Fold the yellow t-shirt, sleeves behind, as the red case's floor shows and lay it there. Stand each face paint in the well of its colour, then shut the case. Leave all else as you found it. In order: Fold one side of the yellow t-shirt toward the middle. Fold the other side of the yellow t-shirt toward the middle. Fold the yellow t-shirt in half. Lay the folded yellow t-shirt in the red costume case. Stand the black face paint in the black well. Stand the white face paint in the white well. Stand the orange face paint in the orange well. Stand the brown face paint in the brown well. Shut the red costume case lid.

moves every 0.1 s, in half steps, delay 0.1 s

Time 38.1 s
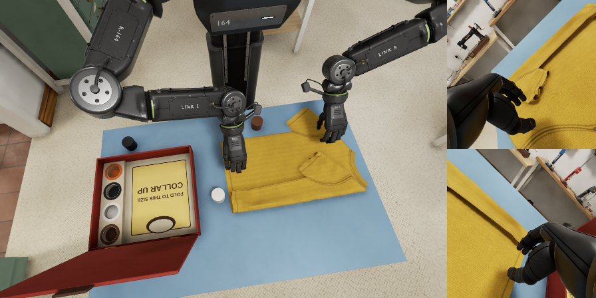C567 R505662313500600500514500401032t513517604i517561605m504562605r489562602l477563592e430594325 L571663334500600500486500599032t513483605i518438606m503438605r490438602l477436592e633587381

hold
R498500502 B499500500
B490500500
B475500500
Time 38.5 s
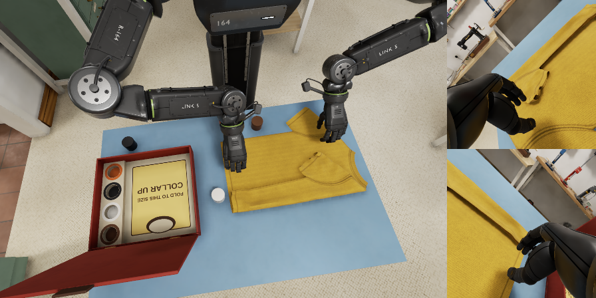C567 R505662313500600500514500401032t513517604i517561605m504562605r489562602l477563592e430593325 L571663334500600500486500599032t513483605i518438606m503438605r490438602l477436592e633587381

B460500499
B452500499
B451500499
R500500500500502500500 B460500500
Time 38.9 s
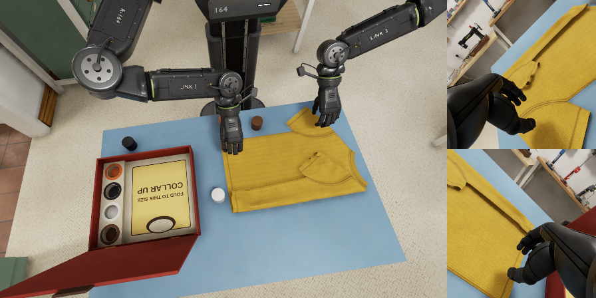C567 R502662330500600500514500401032t513517604i517561605m504562605r489562602l477563592e428594339 L569662351500600499486501599032t513483605i518438606m503438605r490438602l477436592e632587395

B476500500
hold
hold
hold
